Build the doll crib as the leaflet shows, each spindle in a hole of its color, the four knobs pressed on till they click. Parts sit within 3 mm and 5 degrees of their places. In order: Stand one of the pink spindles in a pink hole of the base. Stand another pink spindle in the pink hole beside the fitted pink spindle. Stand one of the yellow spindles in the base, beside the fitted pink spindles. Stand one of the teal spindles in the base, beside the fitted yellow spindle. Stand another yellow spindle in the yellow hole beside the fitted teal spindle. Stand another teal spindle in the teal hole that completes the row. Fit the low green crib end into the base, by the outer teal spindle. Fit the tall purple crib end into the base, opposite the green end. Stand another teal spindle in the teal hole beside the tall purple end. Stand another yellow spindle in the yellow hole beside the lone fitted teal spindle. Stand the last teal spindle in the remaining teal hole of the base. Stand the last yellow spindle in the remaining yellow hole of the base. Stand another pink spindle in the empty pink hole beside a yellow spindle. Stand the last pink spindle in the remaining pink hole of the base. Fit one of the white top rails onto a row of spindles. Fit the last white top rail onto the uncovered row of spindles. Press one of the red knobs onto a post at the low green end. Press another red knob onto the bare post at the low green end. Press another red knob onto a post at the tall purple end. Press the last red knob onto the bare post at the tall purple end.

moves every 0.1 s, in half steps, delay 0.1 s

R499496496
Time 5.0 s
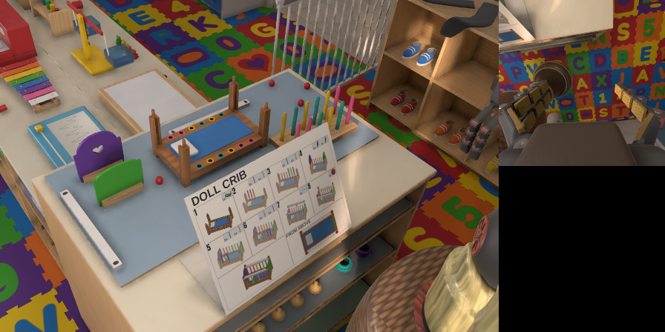C545 R644685460500600499583501555132e617538395

B503501500
B509505500
B518510500
B527514499
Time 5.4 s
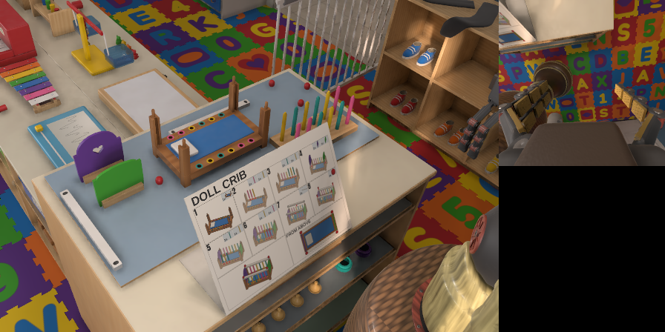C545 R642685461499600499584501555132e615538396

B533517499
R496498501 B536518500
B537519500
B536518499
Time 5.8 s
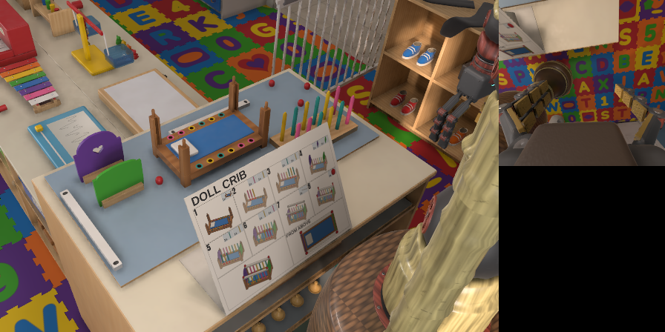C545 R627685469500600499584500555132e602538404

B532516499
B525513500
B516509500
B507504500
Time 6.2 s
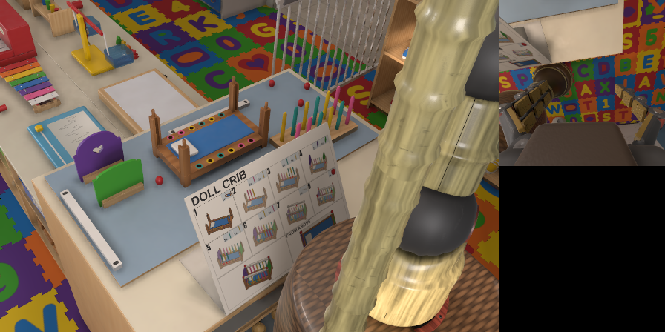C545 R615685476500600499584501555132e589538411

hold
hold
hold
hold
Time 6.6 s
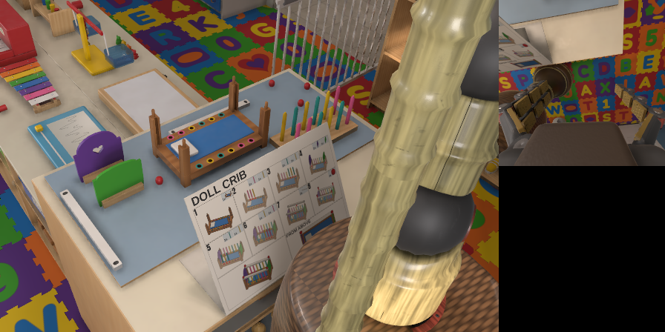C545 R615685476500600499584501555132e588538412

hold
hold
hold
hold
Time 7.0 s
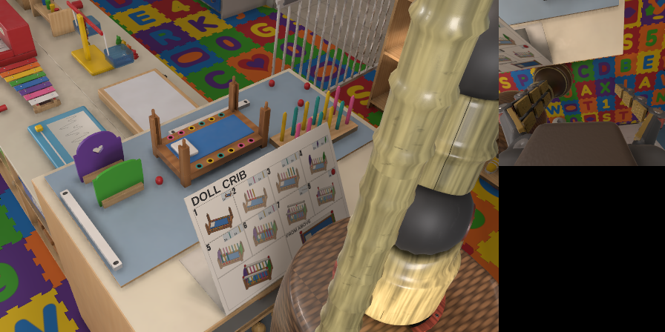C545 R614685477500600499584501555132e587538412

R499500498
R499508498e500514506
R499522496e501530504
R498536494e501542504
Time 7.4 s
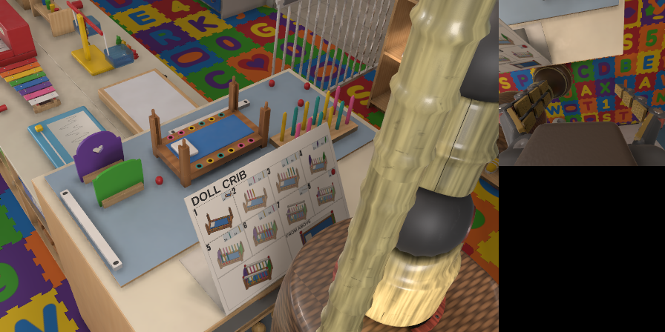C545 R615687477500600499584501555132e587539413

R499546496e503548508
R499548498e503550509
R499542498e502546506
R499536496e501542504
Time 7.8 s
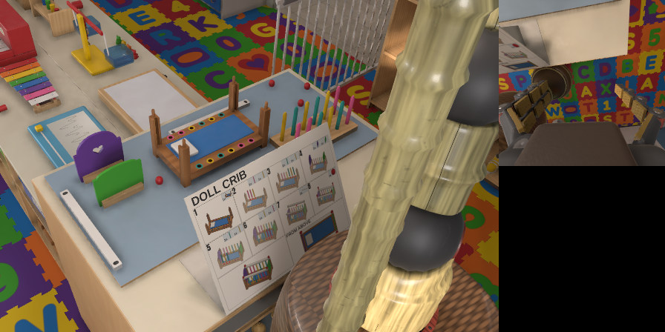C545 R615698477500600499584501555132e588548413

R499534496e501540504
R499536496e502542506
R499536498e501542504
R501536497e501544504
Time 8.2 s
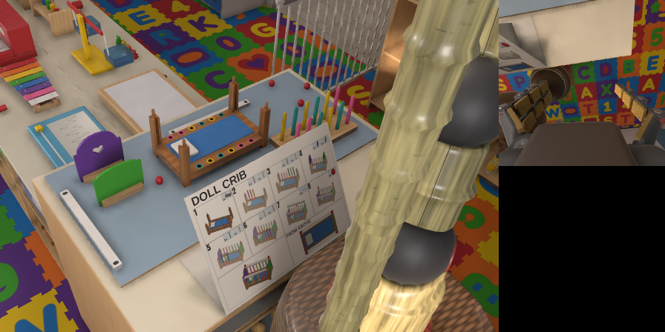C545 R615706476500600499584501555132e588557413

R500536496e501542502
R499536496e501542504
R499532496e499540503
R499524498e497536499
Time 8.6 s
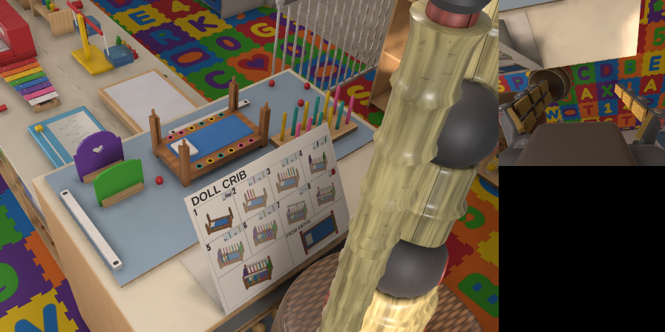C545 R615715476500600499584501555132e588566413

R499512498e497524499
R499500498
hold
hold
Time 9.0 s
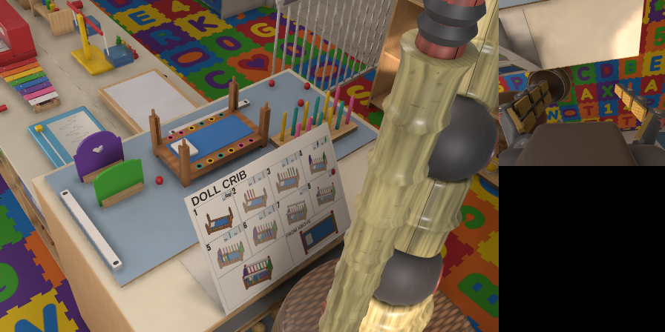C545 R615718476500600499584501555132e587571412

hold
R496492500500496500500
R489484504500492500500
R477480513500486500500
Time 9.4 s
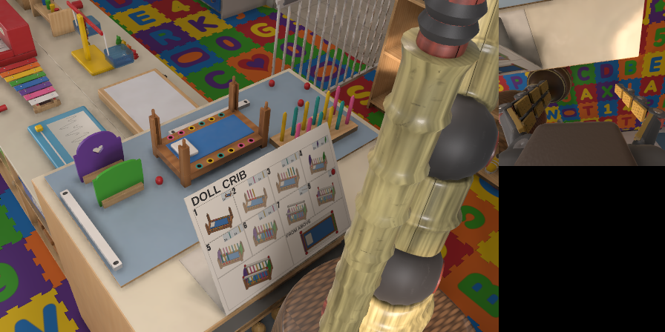C545 R614717477500600499583501556132e587570412

R466480519500478500460
R458482526500472500460
R454484530502466499460
R450486531502464499500
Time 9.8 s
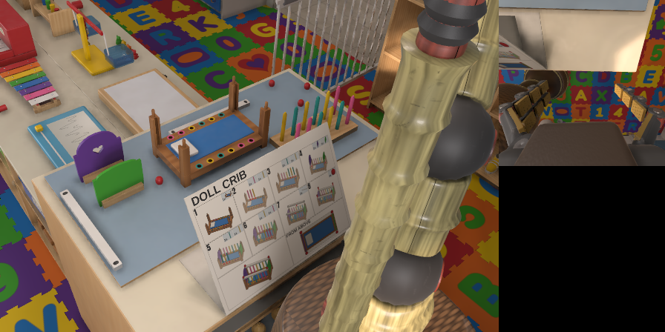C545 R606713482500600499571501570129e584569413

R450488531500466500460
R450490531501466502460
R450492531501464502460
R450492531501464502460
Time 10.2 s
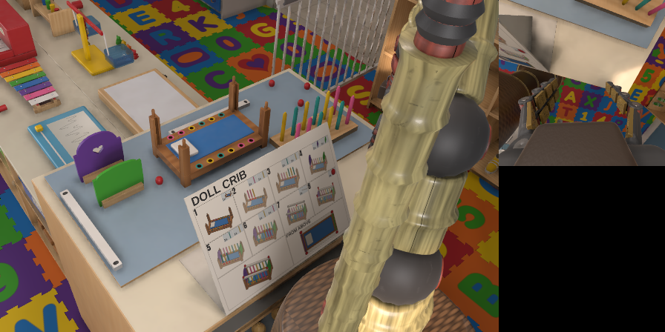C545 R595712490501600499550500587097e579570415

R450494531503466501460
R450494531502466499460
R450494531500464500460
R450494531501464502463
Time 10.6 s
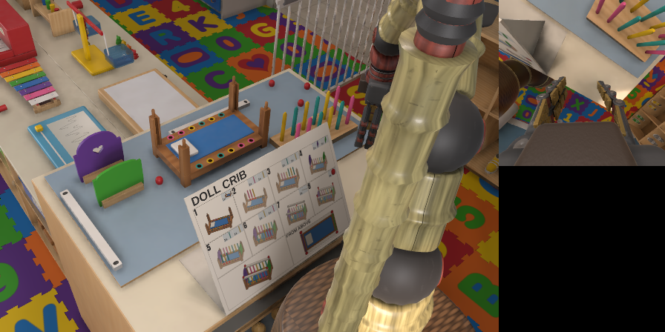C545 R585711497501600499525500597063e574571419

R450496531501466502500
R450498531503466501500
R450496531503464501500
R450496531500464500500
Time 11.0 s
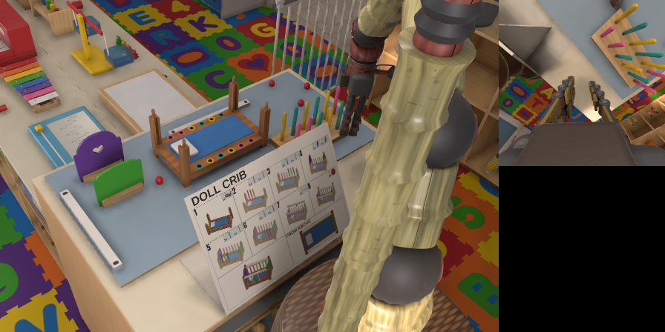C545 R574711505501600500498500600030e569574423

R450498531500466500500
R450500531503466501500
R452500531503464501500
R450500531501464502500
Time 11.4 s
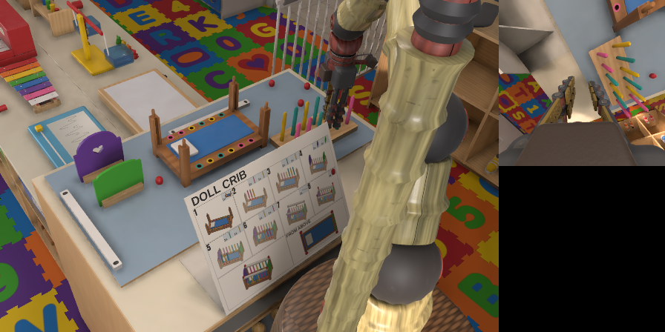C545 R563711512501600500472500596030e565577428

R449504529500466500500
R451506529500468500500
R457508527503470501500
R463510522503474501500
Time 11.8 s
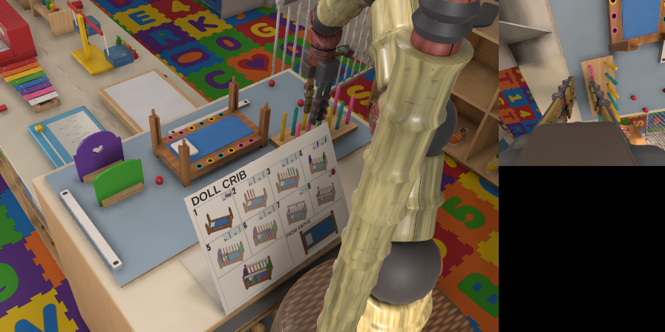C545 R552713519501600499448501585030e560581434

R474510516501480502500
R482510509500488500500
R491512503500494500500
hold
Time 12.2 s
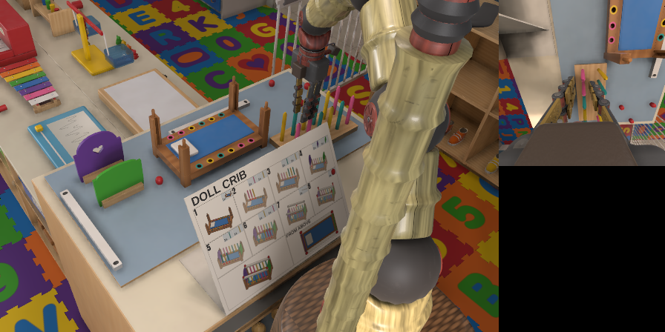C545 R547716523501600500437501578030e557585437

hold
R500496496503500501500
hold
R499496498
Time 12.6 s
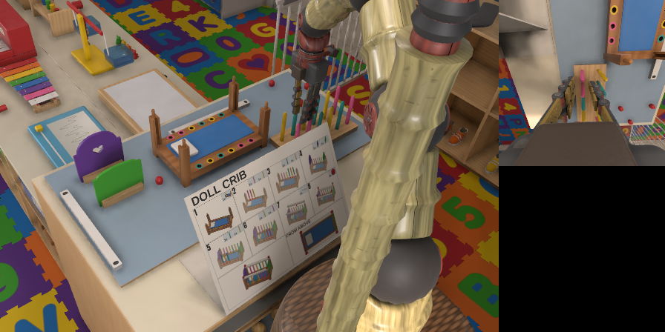C545 R547717523500600500437500577030e557585438

hold
hold
R499494496
hold
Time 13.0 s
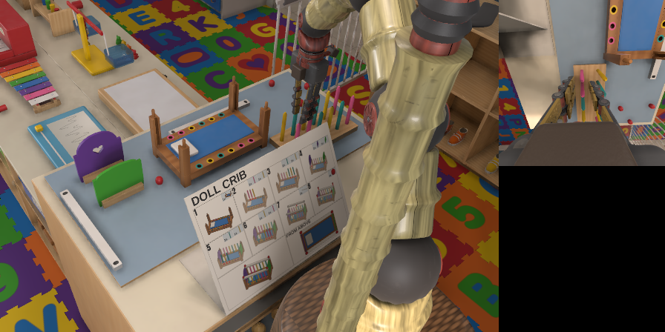C545 R547717523500600500437500577030e557585438

hold
R499496496
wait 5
R499504498
R499514498
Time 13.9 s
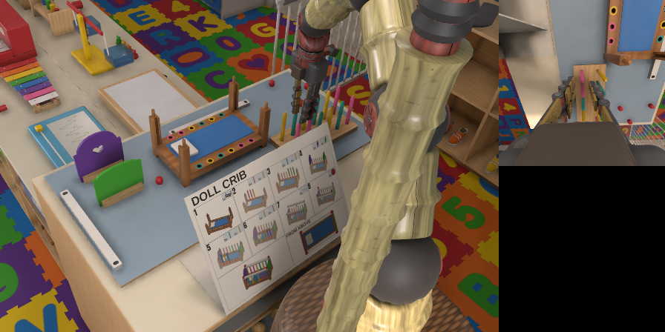C545 R546717523500600500437500578030e556585438

R499528498
R498538501
R499546498
R499548498
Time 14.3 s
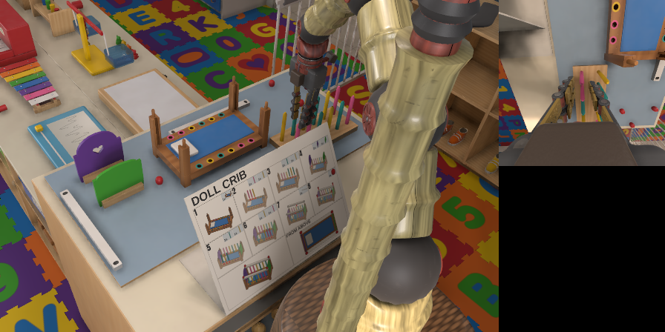C545 R546723523500600500437500577030e556588440

R499544498
R500538496
R500526496
R499512498
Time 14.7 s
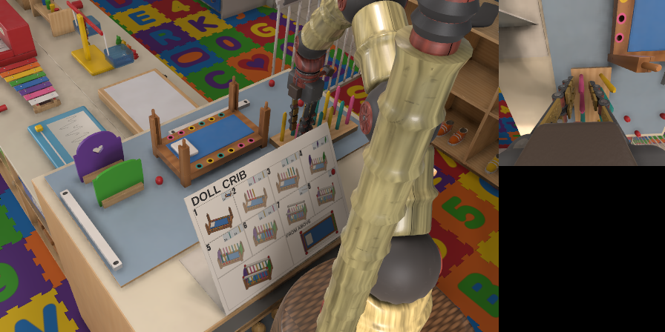C545 R546734523500600500437500577030e556594445

R499502498
hold
R499496496500500500470
hold
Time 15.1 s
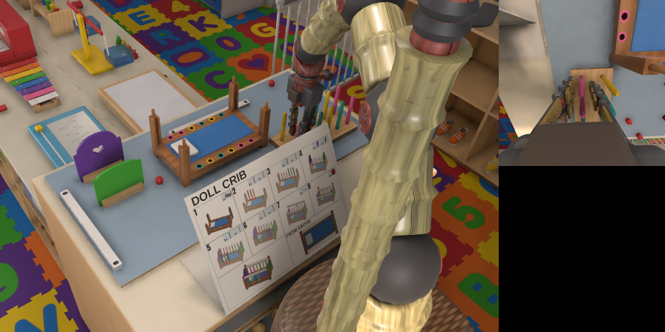C545 R546736523500600500437500577030e556595445

hold
hold
hold
hold
hold
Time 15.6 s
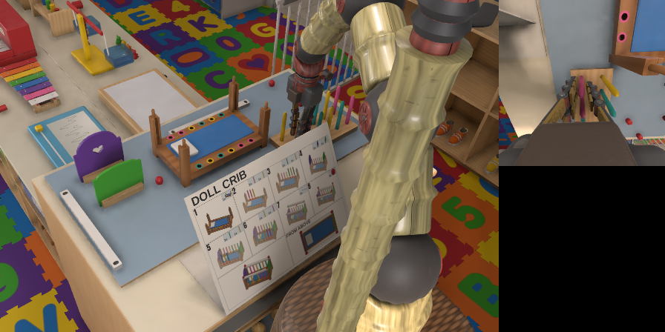C545 R546736523500600500437500577014e556595445

hold
hold
hold
hold
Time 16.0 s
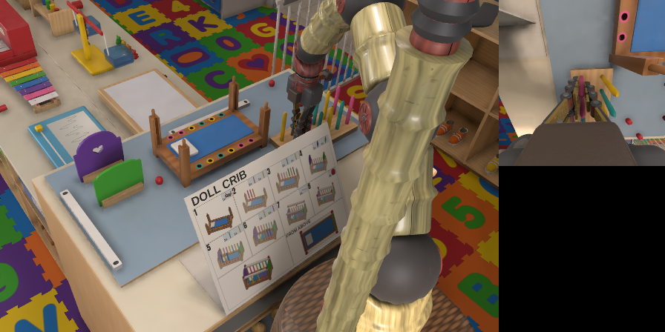C545 R546736523500600500437500577009e556595445

R501486497
R501474497
R499458498
R497446497
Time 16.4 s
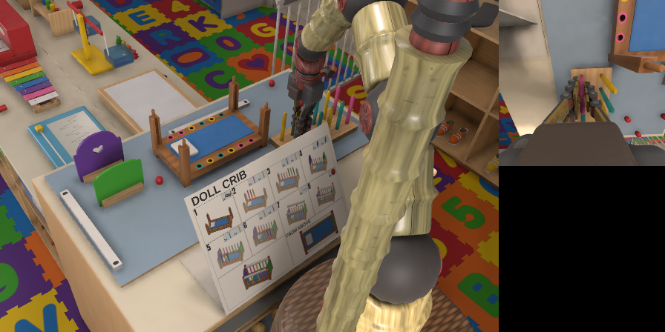C545 R546733523500600500437500578009e556594444

R484430497
R469422497
R448422498
R427432499
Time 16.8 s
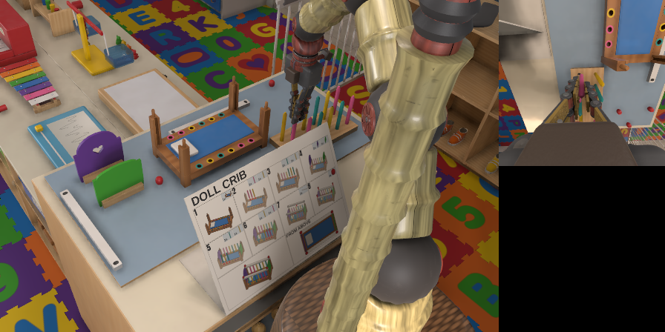C545 R542718523500600501437499578009e555587439

R411444501
R402458500
R400470501
R397480499
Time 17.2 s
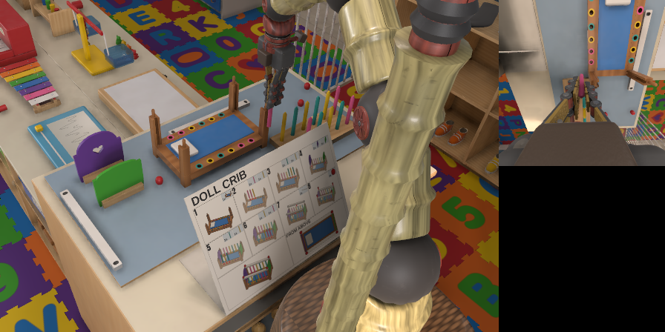C545 R522707524501600500437500578009e547584436

R397488499
R396494500
R396498500
R396502500
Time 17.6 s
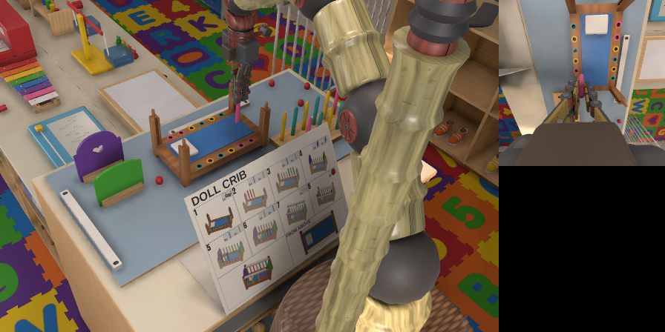C545 R500706524501600500437500578009e536588437

R398506501
R398508501
R400512501
R400514501501502502500
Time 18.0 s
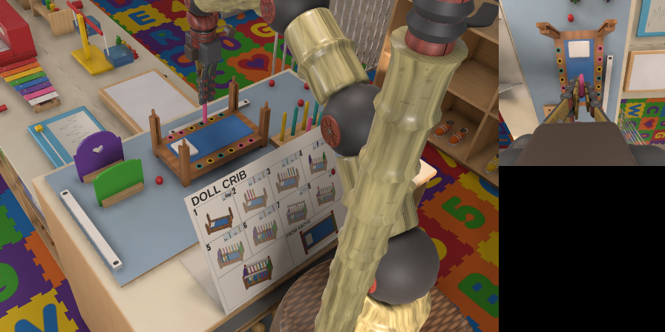C545 R477708525501600500437500578009e524595439

R408518500
R421518499
R441520501
R461520499
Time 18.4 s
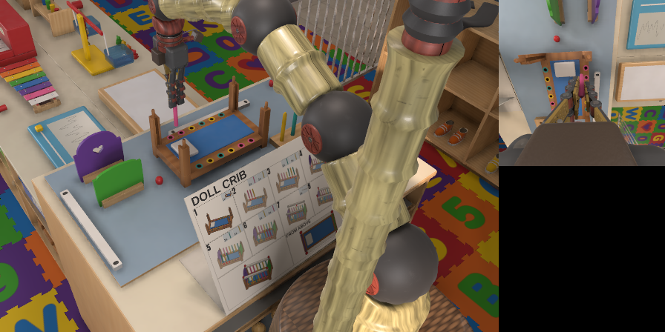C545 R457713525501600500438501578009e513606442

R483518500
R498514501
R504508499
hold
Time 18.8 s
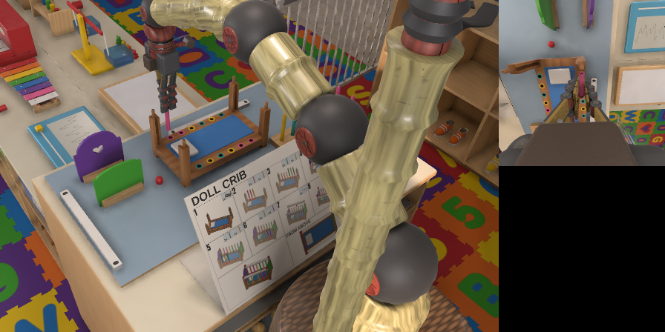C545 R453717526500600500438500578009e509611443

R504496499
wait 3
R506496498
R508496499
hold
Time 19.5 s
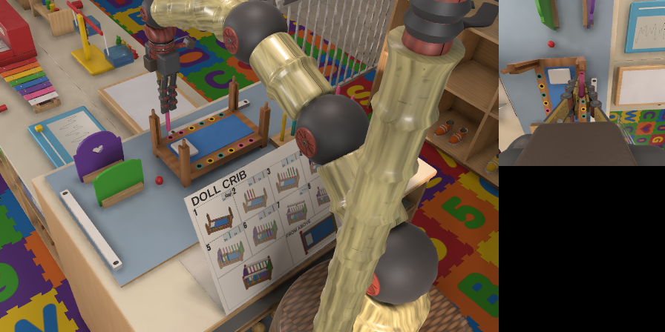C545 R453717526500600500438500578009e510611443

hold
hold
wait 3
R504506500
R505514502
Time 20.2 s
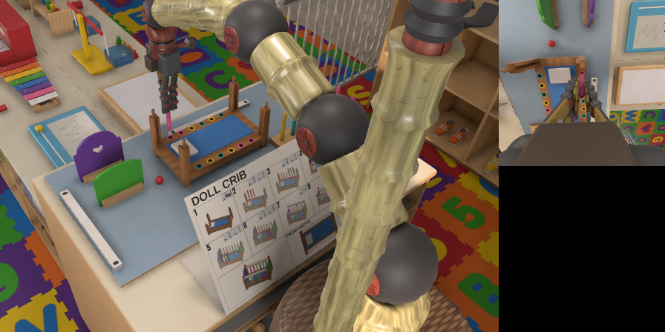C545 R454717526500600500438500578009e510611443

R505524502
R503526501
R504524499
R504518499
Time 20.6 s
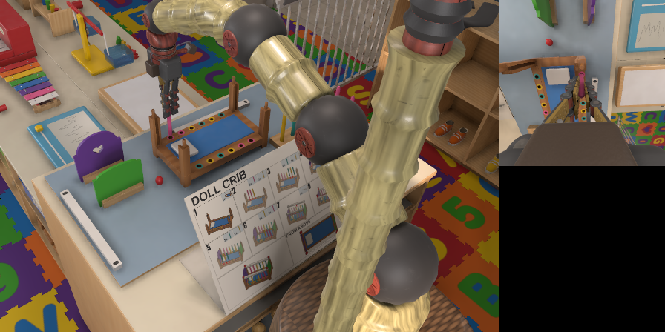C545 R454722526500600500438500578009e509614444

R504518499
R504520499
R503520497
R505522496
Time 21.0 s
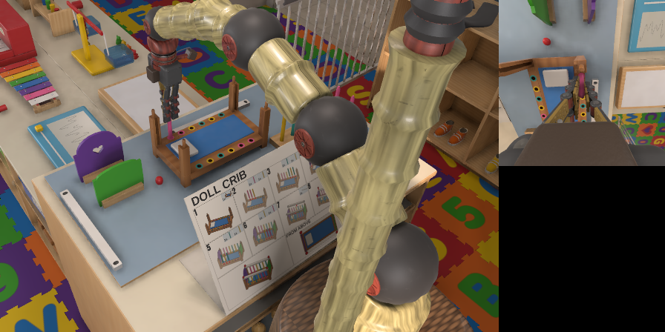C545 R454726526500600500438500578009e509616445

hold
R504516499
hold
hold
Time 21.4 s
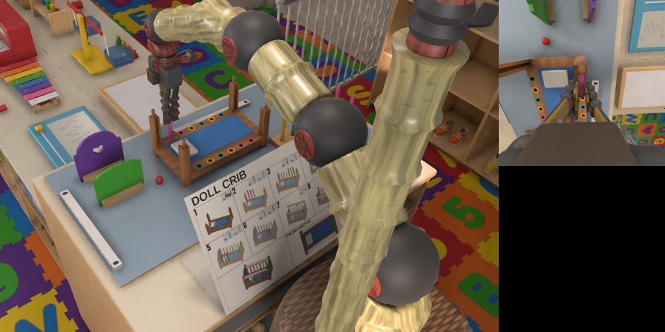C545 R454727526500600500438500578009e509618445

R505516496
R505520496
R507524495
R507522495
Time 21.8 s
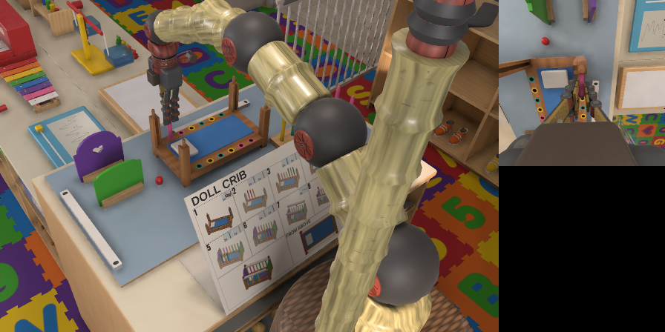C545 R454728527500600500438500578009e508618445

R504518494
R504514494
hold
hold
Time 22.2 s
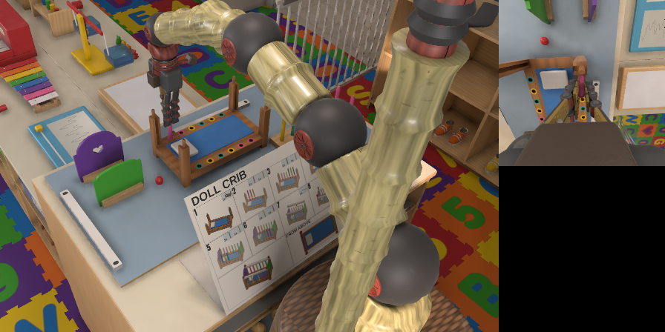C545 R454730526500600501438500578009e508619446

R505510496
R505506496
R503502497
R504500499500500500512
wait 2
